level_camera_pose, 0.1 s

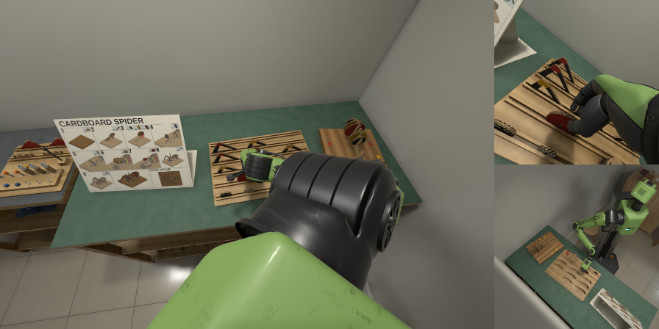R 0 632 369, 1 100 1, -18 -1 98, 20, tips 15 29 124, 24 64 125, 6 64 125, -10 40 66. Base. Head -52 58. Camera 730, 0 85 53, 100 0 0
R500658342501600501482499598020t500500500i500500500m500500500r500500500 B500500500 E500500

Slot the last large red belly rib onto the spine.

R500661342500600500482500598020r500501499
